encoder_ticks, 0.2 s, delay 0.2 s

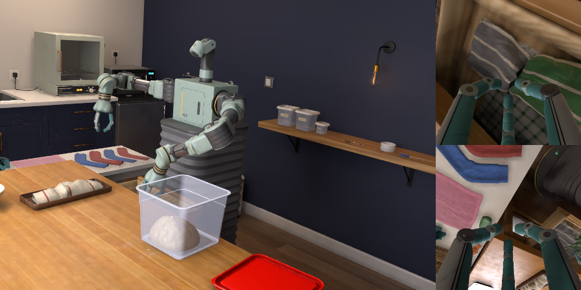R joints 90 88 -84 131 -125 107 99, 342 -412 1037, 13 1 -99, 1 100 1, 27, tips 0 -22 147, 19 11 146, -18 10 146. L joints 83 37 -119 116 80 -45 66, 401 78 844, 3 -42 -91, -86 45 -24, 27, tips 0 22 147, 18 -11 146, -18 -11 146. Torso joints 423. Base. Camera 1530 1517 1579, -71 -66 -25, -70 71 9
3068,3048,1091,3535,625,3261,3180,27,0,-22,147,19,11,146,-18,10,146,2991,2472,693,3366,2961,1538,2804,27,0,22,147,18,-11,146,-18,-11,146,423,0,0,2048

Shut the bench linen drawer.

3068,3048,1091,3535,625,3261,3180,26,0,-21,147,19,11,146,-18,10,146,3079,2431,680,3431,2987,1419,2945,27,0,22,147,18,-11,146,-18,-11,146,423,0,0,2048
